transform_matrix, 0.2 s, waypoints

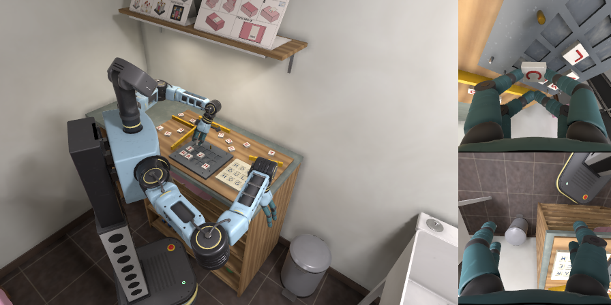R 392 -343 163, 0 0 -100, -50 86 0, 112, tips 19 -66 131, 19 66 131, -19 66 131, -19 -66 131. L 384 262 77, -39 11 -91, -40 -92 5, 27, tips 19 20 129, 19 -23 131, -19 -5 126, -19 4 126. Base. Camera -15 -844 967, 37 68 -64, 90 -44 5
right matrix: -0.865 -0.503 -0.004 0.392 -0.503 0.865 0.001 -0.343 0.003 0.003 -1.000 0.163; gripper: 0.112; thumb: 0.019 -0.066 0.131; index: 0.019 0.066 0.131; middle: -0.019 0.066 0.131; ring: -0.019 -0.066 0.131
left matrix: 0.832 -0.397 -0.388 0.384 -0.384 -0.916 0.114 0.262 -0.401 0.054 -0.914 0.077; gripper: 0.027; thumb: 0.019 0.020 0.129; index: 0.019 -0.023 0.131; middle: -0.019 -0.005 0.126; ring: -0.019 0.004 0.126
base: 0.000 0.000 0.000

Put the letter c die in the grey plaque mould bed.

right matrix: -0.865 -0.503 -0.003 0.393 -0.503 0.865 0.001 -0.344 0.002 0.003 -1.000 0.163
left matrix: 0.397 -0.878 -0.266 0.354 -0.809 -0.472 0.350 0.237 -0.433 0.076 -0.898 0.072; gripper: 0.013; thumb: 0.019 -0.005 0.118; index: 0.019 0.018 0.107; middle: -0.019 0.018 0.110; ring: -0.019 -0.019 0.109
base: 0.000 0.000 -0.001
